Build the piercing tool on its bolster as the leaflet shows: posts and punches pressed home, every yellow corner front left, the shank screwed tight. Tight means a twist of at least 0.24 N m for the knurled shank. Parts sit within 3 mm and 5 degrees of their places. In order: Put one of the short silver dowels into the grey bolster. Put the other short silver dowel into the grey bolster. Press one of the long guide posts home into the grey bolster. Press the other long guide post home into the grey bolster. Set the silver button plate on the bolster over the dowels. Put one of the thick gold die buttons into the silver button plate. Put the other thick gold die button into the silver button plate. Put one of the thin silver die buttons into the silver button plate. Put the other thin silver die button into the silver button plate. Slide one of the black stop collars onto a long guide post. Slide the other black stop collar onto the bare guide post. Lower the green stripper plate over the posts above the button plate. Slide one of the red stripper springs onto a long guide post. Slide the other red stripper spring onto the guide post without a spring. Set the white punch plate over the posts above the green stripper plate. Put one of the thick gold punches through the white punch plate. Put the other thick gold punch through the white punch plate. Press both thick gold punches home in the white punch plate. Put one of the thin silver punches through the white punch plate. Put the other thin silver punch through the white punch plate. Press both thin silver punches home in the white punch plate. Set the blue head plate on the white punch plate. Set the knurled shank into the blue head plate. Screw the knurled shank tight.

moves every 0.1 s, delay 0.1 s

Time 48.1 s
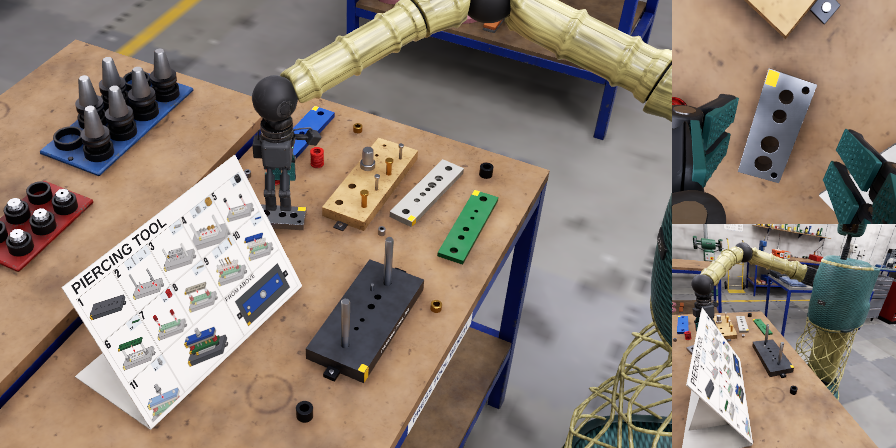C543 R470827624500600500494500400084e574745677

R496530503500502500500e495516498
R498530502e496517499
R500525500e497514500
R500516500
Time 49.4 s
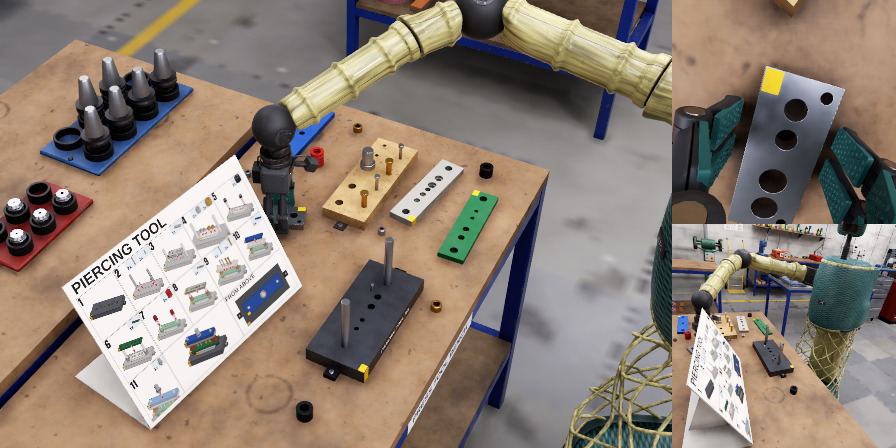C543 R468844625500600500490500400066e572753676

R500500499500500500490
R500500499500500500490
R500499499500500500490
R500494499
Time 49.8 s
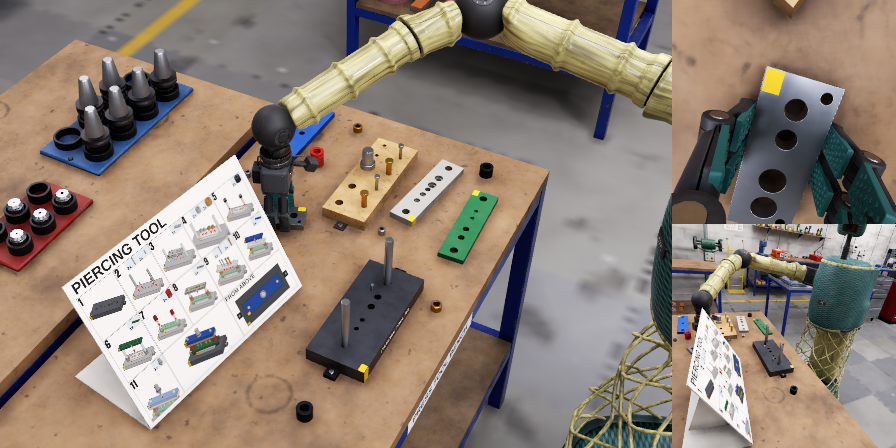C543 R468844625500600500491500400056e572753676

R500486499
R501471497500502501500
R503458494500504501500e506481503
R508446488500508500500e506475501
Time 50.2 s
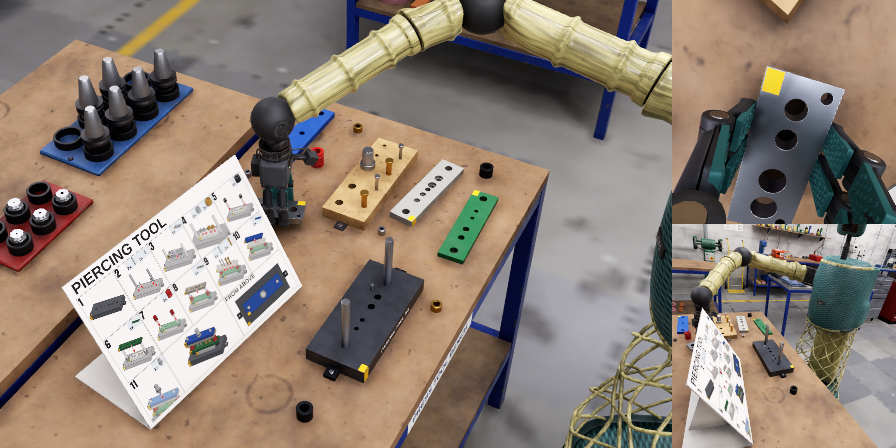C543 R469834624500600500488500401056e573748676

R511441481500513500500e507468498
R514441473501519501500e507464494
R518446466501524500500
R521453462500527500500
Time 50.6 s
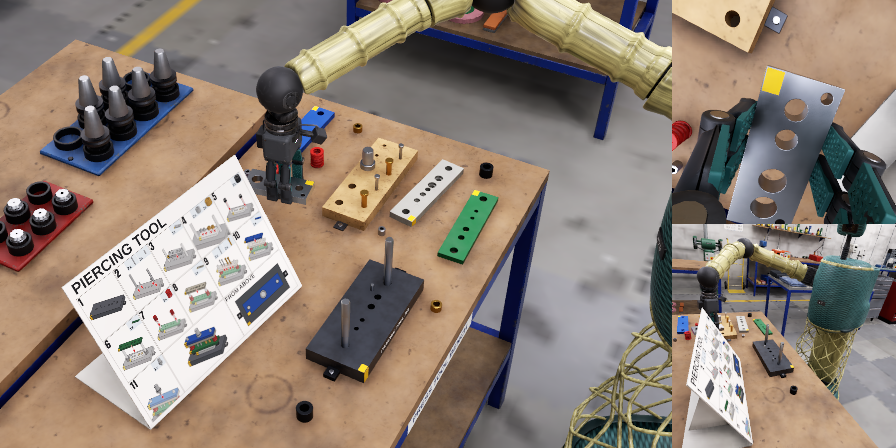C543 R474814615500600500466500406056e575738676

R522459461500528500500
R522466461500528500500e504473487
R522471460500528500500e503476486
R522477460500529500500e503476484
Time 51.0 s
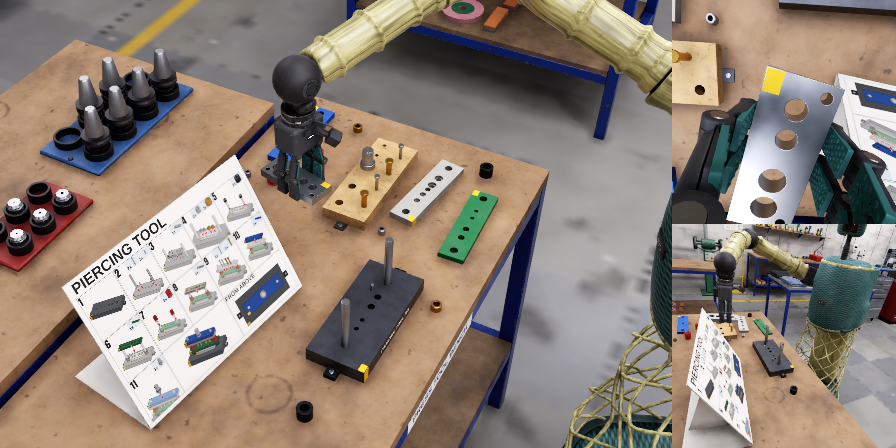C543 R484798597500600500427500432056e578722669

R522480460500529500500
R523484461501529500500
R523487461501528500500
R523491460500528500500e501480479
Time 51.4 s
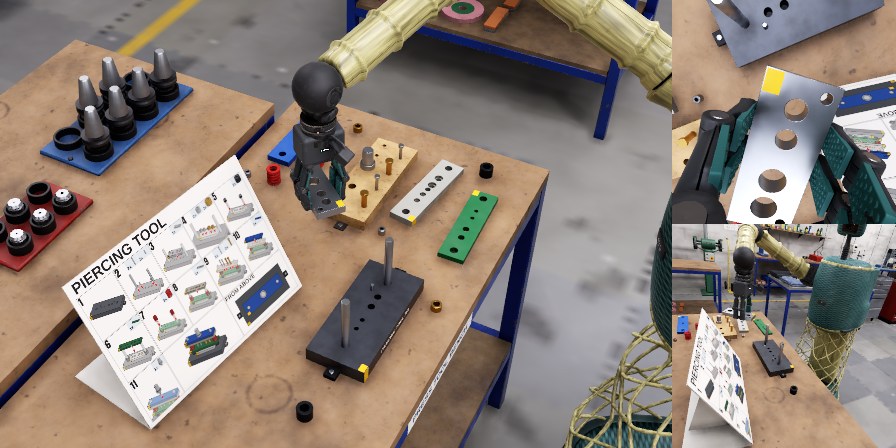C543 R494792580500600500405500469056e580711660

R522495460500529500500e500483478
R522501462500529500500
R522505461500528500500
R521511463501527500500
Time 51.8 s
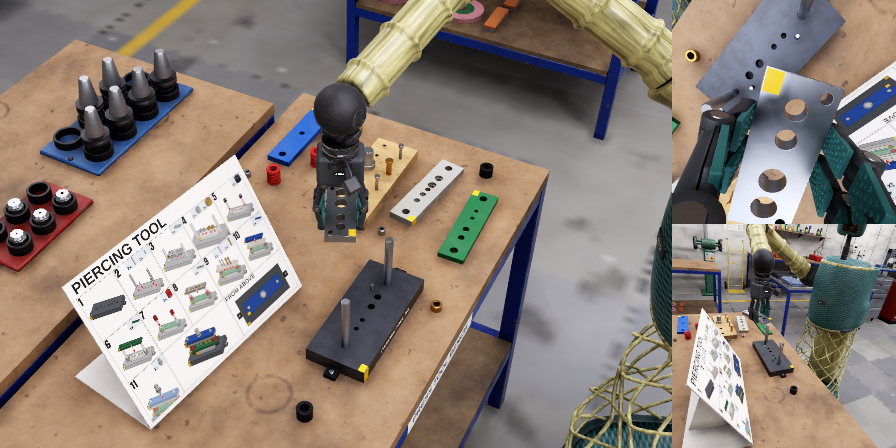C543 R503793564500600500401500512056e580703650

R520518466501525500500e496491472
R517527472500520500500
R513533479500515500500
R508539487500510500500
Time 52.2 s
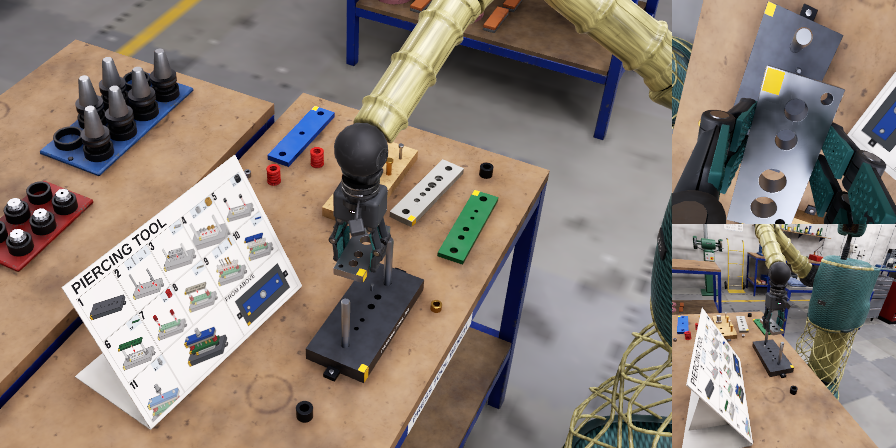C543 R510805551500600500410500543056e578701639

R504543494500505500500e486516489
R502542498e486520494
R500538501
R501530501
